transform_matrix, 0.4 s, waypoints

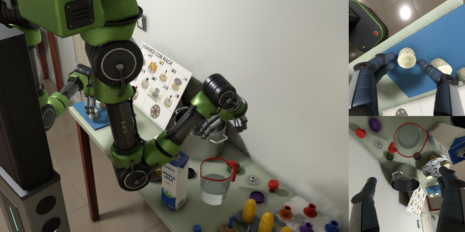R 445 -321 1167, 18 29 -94, -86 50 -1, 126, tips 0 -75 145, 12 74 147, -12 74 147. L 407 408 920, 0 0 -100, 71 71 0, 50, tips 0 34 146, 12 -33 146, -12 -33 147. Base. Camera -398 -859 1902, 61 55 -57, 69 -72 3
right matrix: -0.469 -0.864 0.183 0.445 -0.812 0.504 0.294 -0.321 -0.346 -0.011 -0.938 1.167; gripper: 0.126; thumb: 0.000 -0.075 0.145; index: 0.012 0.074 0.147; middle: -0.012 0.074 0.147
left matrix: -0.705 0.709 -0.004 0.407 0.709 0.705 0.000 0.408 0.003 -0.002 -1.000 0.920; gripper: 0.050; thumb: 0.000 0.034 0.146; index: 0.012 -0.033 0.146; middle: -0.012 -0.033 0.147
base: 0.000 0.000 0.000

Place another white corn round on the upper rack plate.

right matrix: -0.470 -0.864 0.183 0.445 -0.812 0.504 0.295 -0.321 -0.347 -0.010 -0.938 1.167; thumb: 0.000 -0.076 0.146
left matrix: -0.705 0.709 -0.002 0.408 0.709 0.705 0.002 0.407 0.003 0.000 -1.000 0.902; gripper: 0.033; thumb: 0.000 0.025 0.146; index: 0.012 -0.024 0.146; middle: -0.012 -0.024 0.147
